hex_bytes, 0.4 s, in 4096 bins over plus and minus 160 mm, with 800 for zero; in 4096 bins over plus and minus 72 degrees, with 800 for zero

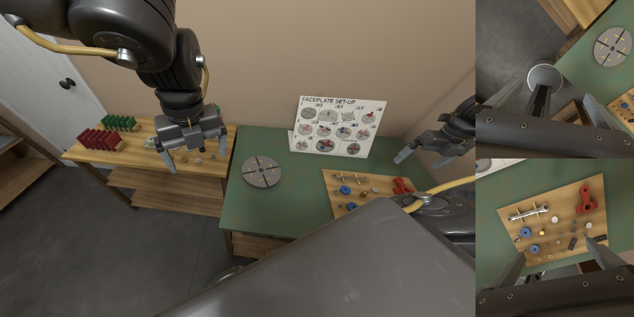R 631 430 355, 0 100 0, 98 0 -20, 110. L -93 285 246, 0 100 0, 92 0 40, 110. Base. Camera 674, 0 76 65, 100 0 0

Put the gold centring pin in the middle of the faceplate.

7A36F5BF5801807943000800800800800800800000800800800
